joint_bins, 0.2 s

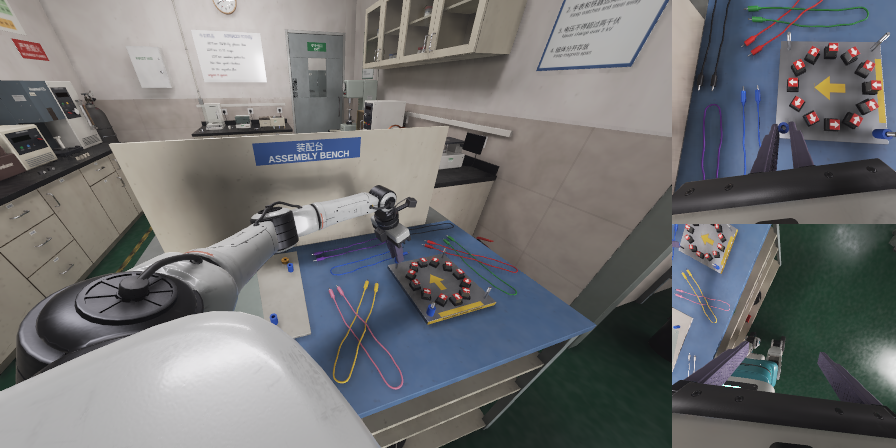R joints 150 32 -101 85 -39 115 -120, 335 -164 525, 0 0 -100, 0 -100 0, 128. L joints 63 48 -59 60 -109 68 -3, 646 429 71, 37 -6 -93, -16 -99 0, 19. Torso joints 404. Base. Head 54 32. Camera 123 72 575, 50 68 -53, 81 -59 0

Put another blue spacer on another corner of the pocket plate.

128 128 128 128 128 128 128 255 124 125 127 123 128 121 126 0 128 128 128 128 128 128
